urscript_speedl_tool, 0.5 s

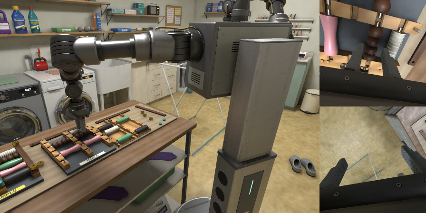R 379 129 1166, 0 100 0, -93 0 -36, 110. L -394 499 864, 0 100 1, -75 0 66, 35. Base. Camera 582, 0 40 92, 100 -1 0

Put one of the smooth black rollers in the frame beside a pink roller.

speedl(in_tool([0.000, 0.000, 0.000, 0.00, 0.00, 0.00]), a=5) # right
rq_move(0) # right
speedl(in_tool([-0.182, -0.006, -0.024, 0.00, 0.01, -0.01]), a=5) # left
rq_move(152) # left
set_base([0.000, 0.000, 0.000])
